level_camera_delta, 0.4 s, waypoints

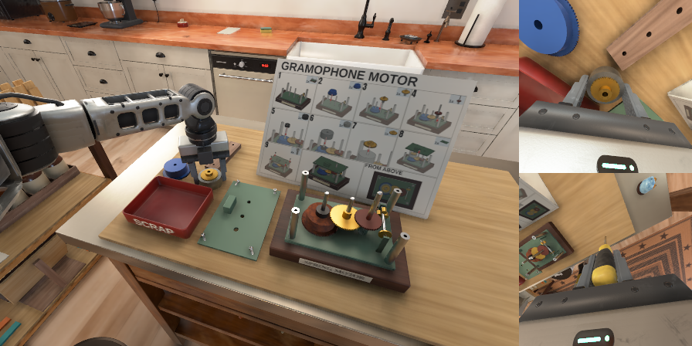R 461 130 146, 2 100 2, 84 0 -54, 29. L -129 424 472, 0 100 0, 98 0 22, 60. Base. Head 18 41. Camera 455, 0 65 76, 100 0 0

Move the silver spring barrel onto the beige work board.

R500501501500500500490 L501502500500500500516 B500500500
